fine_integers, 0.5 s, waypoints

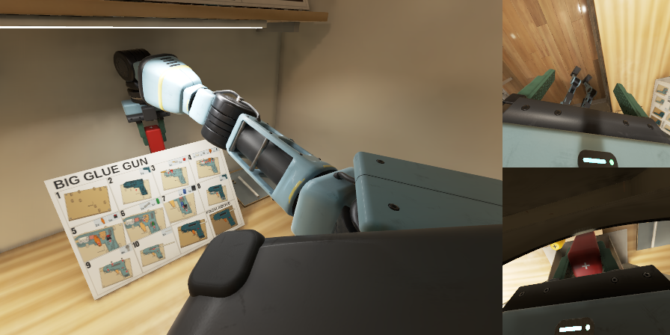R 626 -536 260, 5 -3 -100, -61 -79 -1, 42. L 456 252 330, 0 0 -100, 41 -91 0, 110. Base. Head -70 34. Camera 147 -84 543, 28 -78 -55, -94 -34 0
62569,-53592,26009,29597,-10100,948,4175,45611,25209,32974,30673,6581,-21,11000,0,0,0,-12262,5848

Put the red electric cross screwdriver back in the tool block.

62646,-53713,21774,29588,-10109,944,3179,45606,25217,32971,30672,6582,-23,11000,4,1,-1,-12252,5851
